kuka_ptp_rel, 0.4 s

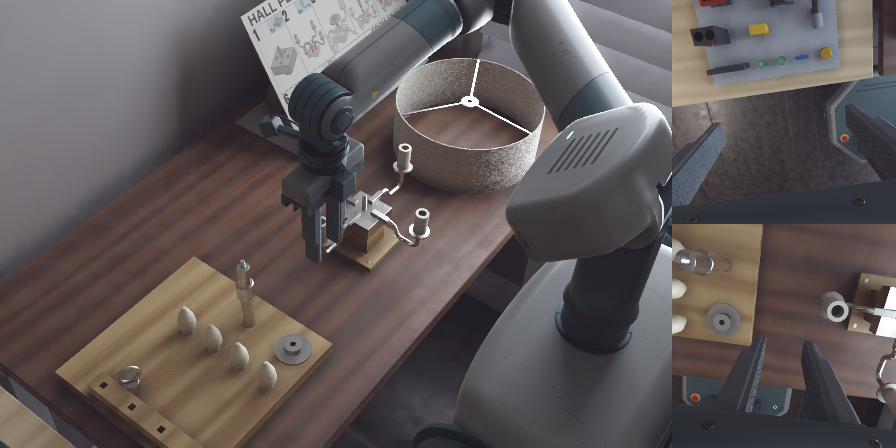R joints 108 39 -108 122 -81 78 81, 499 -163 167, 0 0 -100, -1 -100 0, 38. L joints 8 116 8 118 121 -92 28, 388 489 358, 0 0 -100, 0 -100 0, 128. Torso joints 638. Base. Camera -60 542 1127, 42 -56 -71, -79 -61 0

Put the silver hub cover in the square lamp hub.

R: PTP_REL {A1 -3.57, A2 -10.32, A3 -0.47, A4 -1.73, A5 -3.39, A6 -3.14, A7 9.03}
L: PTP_REL {A1 -0.07, A2 0.11, A3 0.11, A4 0.01, A5 0.09, A6 0.02, A7 0.05}
